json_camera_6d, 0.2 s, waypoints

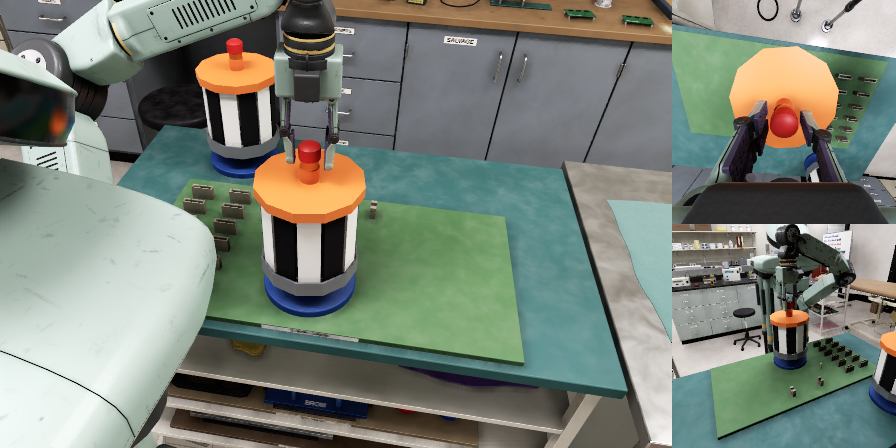R -37 -105 747, -3 76 65, -100 -4 1, 42. Base. Camera 693, 3 -76 -65
{"arm": {"position": [-0.037, -0.105, 0.747], "rotation": [-0.034, 0.648, -0.761, -0.999, -0.044, 0.008], "gripper": 0.042}, "base": [0.000, 0.000, 0.000]}

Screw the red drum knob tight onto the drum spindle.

{"arm": {"position": [-0.038, -0.105, 0.747], "rotation": [0.475, 0.586, -0.657, -0.879, 0.286, -0.381], "gripper": 0.042}, "base": [0.000, 0.000, 0.000]}
